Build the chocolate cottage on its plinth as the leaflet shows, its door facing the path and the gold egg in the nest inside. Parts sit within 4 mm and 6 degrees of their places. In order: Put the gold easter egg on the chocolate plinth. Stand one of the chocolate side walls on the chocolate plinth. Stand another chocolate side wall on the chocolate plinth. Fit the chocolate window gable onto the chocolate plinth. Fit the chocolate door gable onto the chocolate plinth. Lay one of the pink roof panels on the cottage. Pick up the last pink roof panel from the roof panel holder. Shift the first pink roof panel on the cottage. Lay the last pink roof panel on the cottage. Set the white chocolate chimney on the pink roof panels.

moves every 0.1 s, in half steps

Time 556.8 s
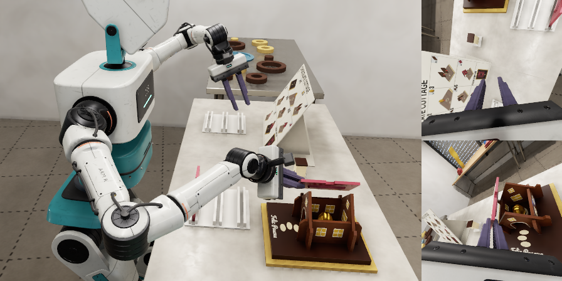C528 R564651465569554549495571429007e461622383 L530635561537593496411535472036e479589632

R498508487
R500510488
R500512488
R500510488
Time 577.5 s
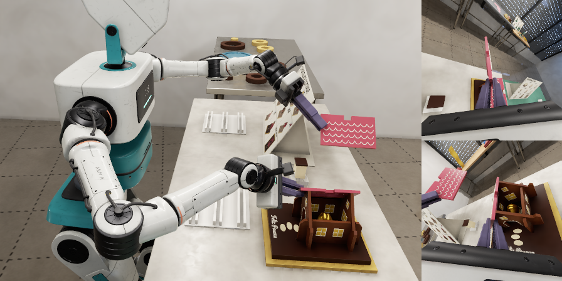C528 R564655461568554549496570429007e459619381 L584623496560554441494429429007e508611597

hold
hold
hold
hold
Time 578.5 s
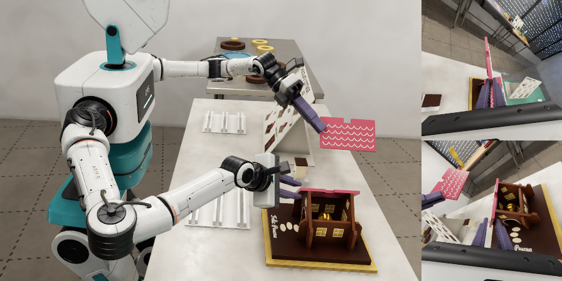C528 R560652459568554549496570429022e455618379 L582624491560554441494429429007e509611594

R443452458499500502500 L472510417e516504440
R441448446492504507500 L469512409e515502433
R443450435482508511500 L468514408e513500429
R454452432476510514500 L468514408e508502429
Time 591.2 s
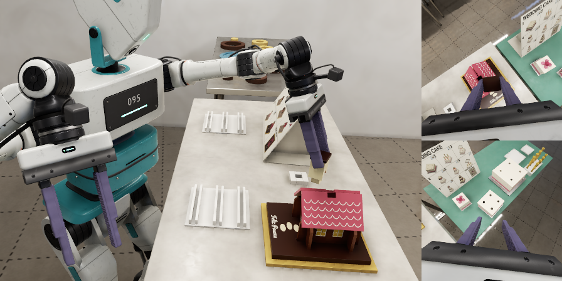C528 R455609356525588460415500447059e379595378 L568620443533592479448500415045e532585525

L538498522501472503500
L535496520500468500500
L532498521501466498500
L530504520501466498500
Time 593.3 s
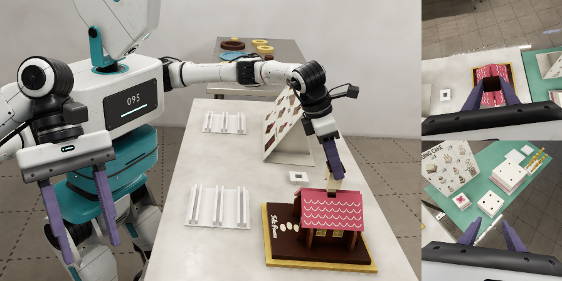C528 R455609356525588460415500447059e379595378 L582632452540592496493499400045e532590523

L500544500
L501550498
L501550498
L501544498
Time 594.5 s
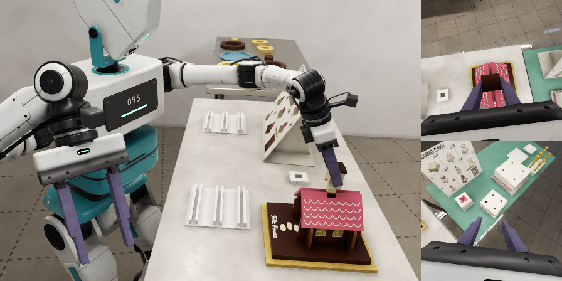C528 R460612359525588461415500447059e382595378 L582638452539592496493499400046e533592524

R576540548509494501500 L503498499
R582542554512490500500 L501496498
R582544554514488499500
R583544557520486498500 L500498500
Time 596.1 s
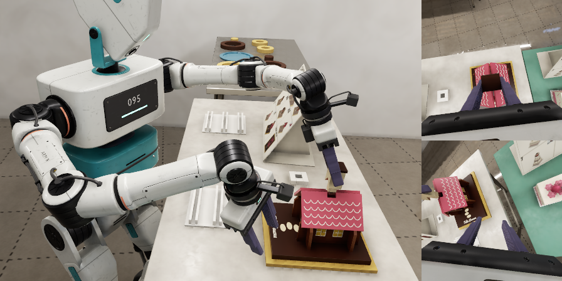C528 R532648408533590528446542427059e437609389 L583637452539592496493499400046e533592524

R573536546507494495500
R556528535
R538518522
R520508509
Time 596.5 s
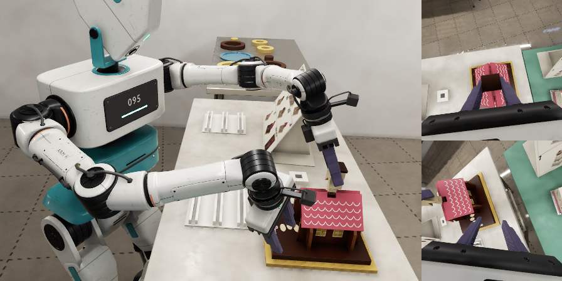C528 R545655417534588532449546428059e448610398 L583637452539592496493499400046e533592524

hold
hold
hold
hold
L500496500
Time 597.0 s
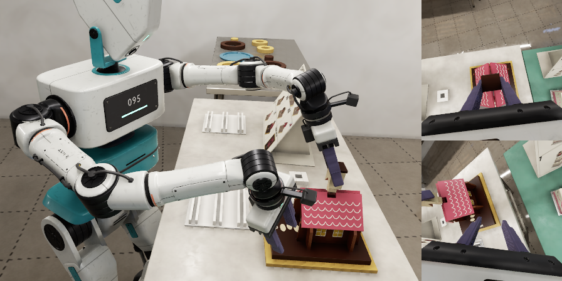C528 R545655416534588532449546427059e448610398 L583637452539592496493499400046e533592524

L500492500
L497492501500500496500
L497496501500500493500
L497498501502500492500
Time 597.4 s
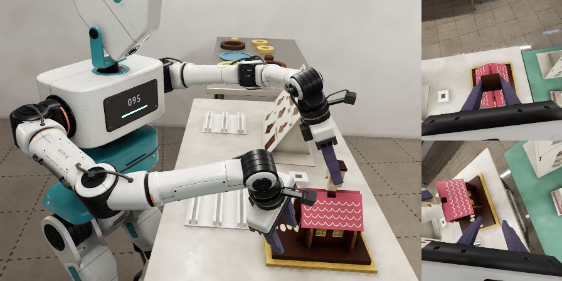C528 R545655416534588532449546427059e448610398 L582636452542591496493499400046e533592525

L497500501501500494500
L498500499500500496500
L499500502
L500500500501500498500
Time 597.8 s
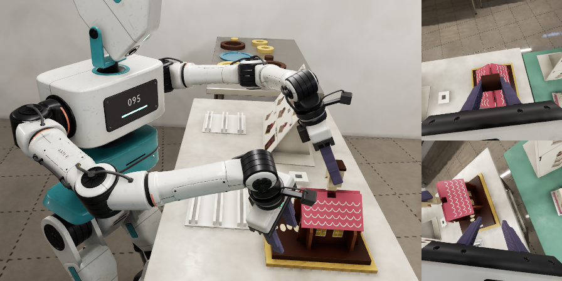C528 R545655416534588532449546427059e448610398 L582636452545589496493500400046e533592525

hold
hold
hold
L498502499502500501500
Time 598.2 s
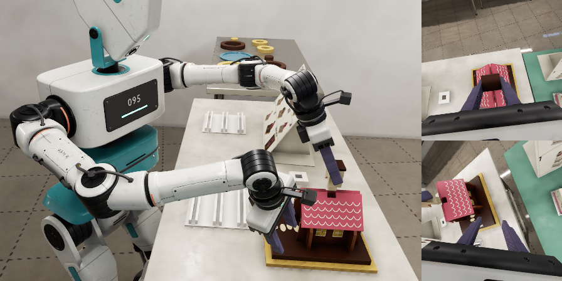C528 R545655416534588532449546428059e448610398 L582636452545589497493500400046e533592525

L498504499
L500506500
L499506502
L499506502
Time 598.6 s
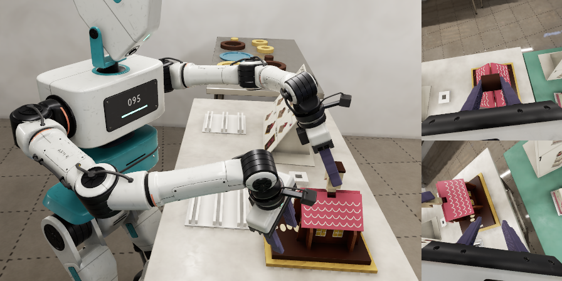C528 R545655416534588532449546427059e448610398 L582637452545589497492501400046e533592525

L500506500
L500508500
L500510500
hold
hold
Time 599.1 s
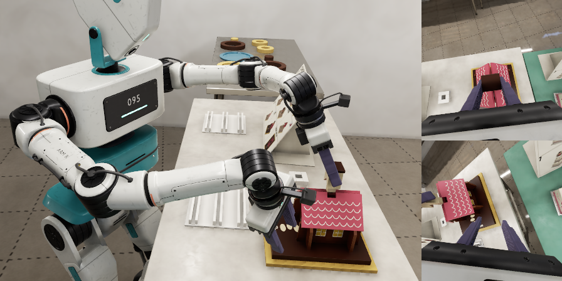C528 R545655416534588532449546427059e448610398 L582637452545589497493500400046e533593525

hold
L501506498
L501502498
L503498499
L503496499
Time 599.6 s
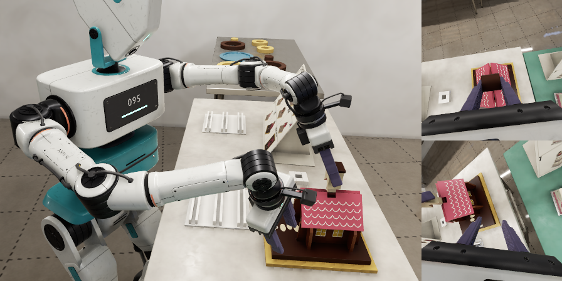C528 R545655416534588532449546428059e448611398 L582637452545589498493501400046e533593525

hold
hold
L500502500
L500506500
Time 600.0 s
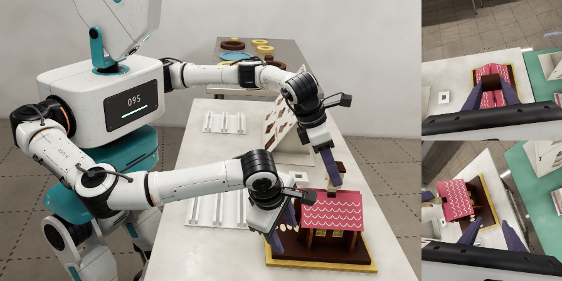C528 R545655416534588532449546428059e448610398 L582637452545589497493501400046e533592525

L500508500
L500506500
L500504500
hold
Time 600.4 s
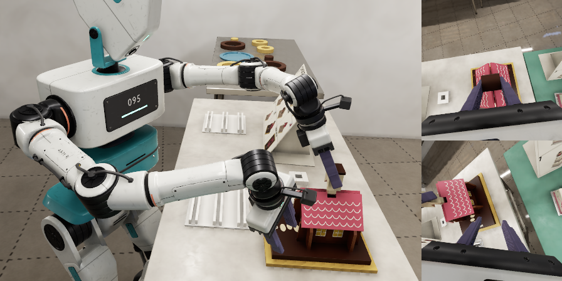C528 R545655416534588532449546427059e448610398 L582639452545589497493501400046e533593525

L500502500
hold
hold
hold
L499504502
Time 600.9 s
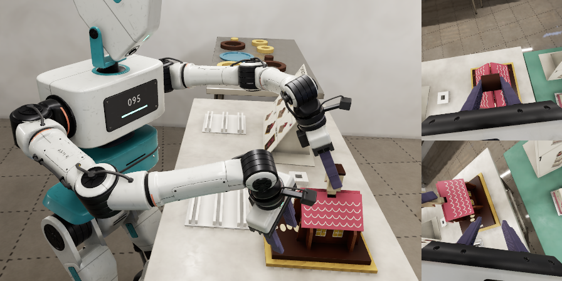C528 R545655416534588532449546427059e448610398 L582639452545589497493501400046e533593525

L499508502
L499510502
L499508502
L499510502
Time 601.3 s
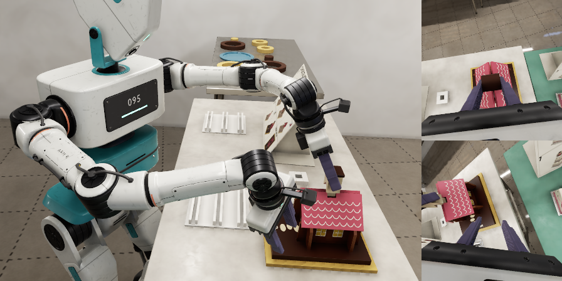C528 R545655416534588532449546428059e448610398 L582641452545589497493501400046e534594526

L500512500
L500512500
L500510500
L500510500
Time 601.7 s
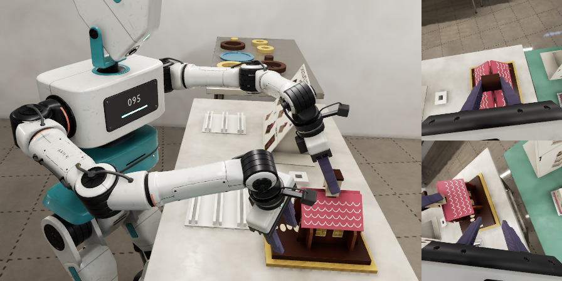C528 R545655416534588532449546427059e448610398 L582644452545589497493501400046e534596526

L500510500
L500510500
L500510500
hold
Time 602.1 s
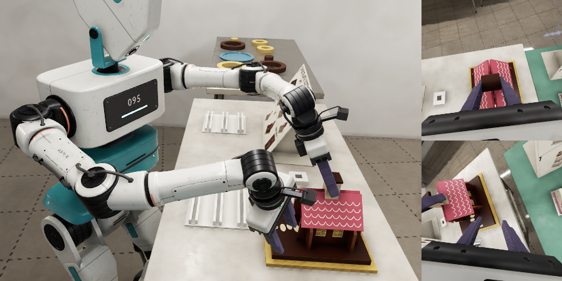C528 R545655416534588532449546427059e448610398 L582646452545589497493501400046e534597526

hold
hold
L500502500500498500522
hold
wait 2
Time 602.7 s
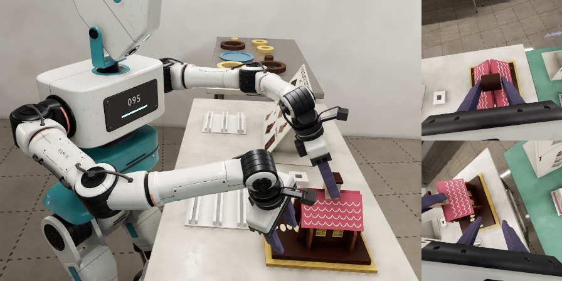C528 R545655416534588532449546427059e448610398 L582646452545589498494501400066e534597526

hold
hold
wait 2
R480486507 L490480501
R456468512 L480460502
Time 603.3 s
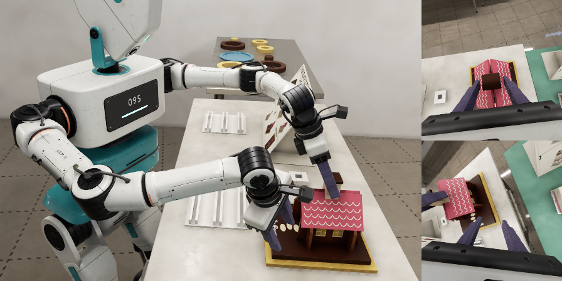C528 R542653417534588532449546427059e447610397 L581643452545589498493501400068e534596526

R435450516 L471442502
R424442521 L466436503500500500532
R420440523 L459434511
R424444521 L454438524
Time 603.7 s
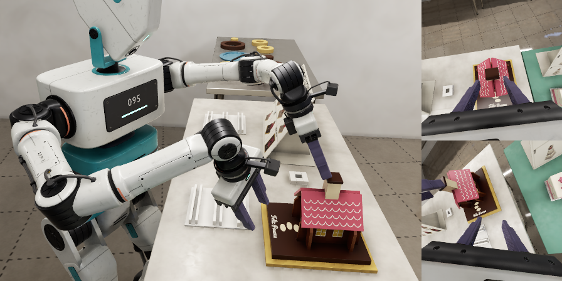C528 R526641421535588531449546428059e435608388 L573629454546589497493501400068e534590527

R440456516 L452458544e507468543
R459470511 L451482562e511464566
R479484509 L452500572e509468577
L456506569501500503500e505476572
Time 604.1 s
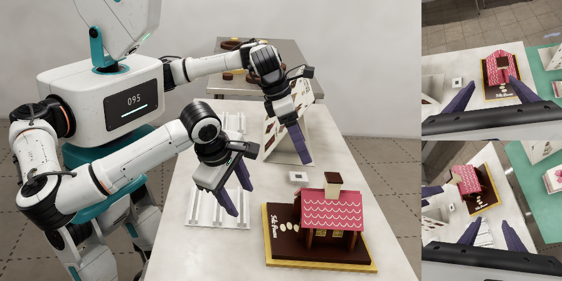C528 R518635424535588532449546428059e429606384 L562626467546589497493500400100e535583540

L466504552e500478553
L477502533e498484531
L487502515
L496500507
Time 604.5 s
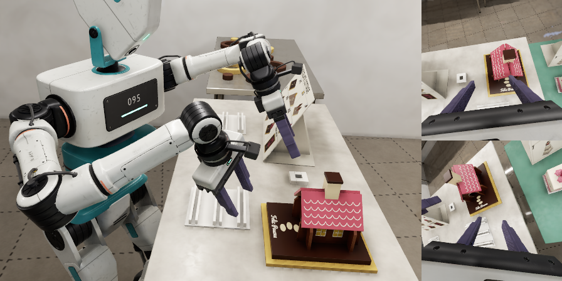C528 R518635424534588532449546428059e429606384 L557626473545589497493500400100e535579549

hold
L500500500
hold
hold
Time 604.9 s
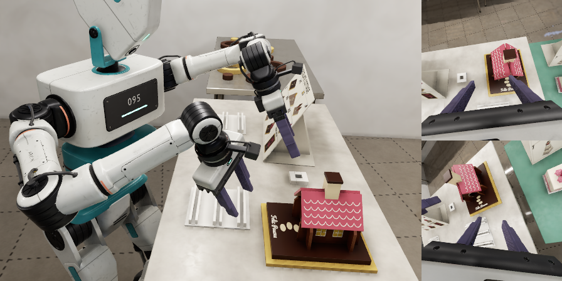C528 R518635424534588532449546428059e429606384 L557626474545589497493500400100e535579549

hold
hold
hold
hold
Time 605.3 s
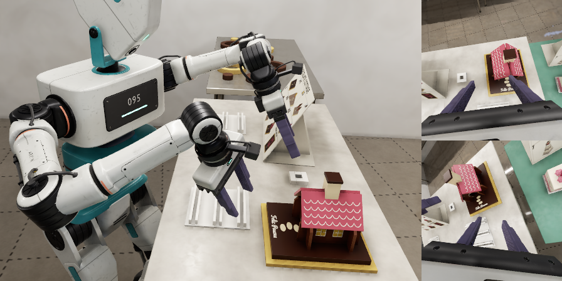C528 R518635424534588532449546428059e429606384 L557626474545589497493500400100e535579549

done
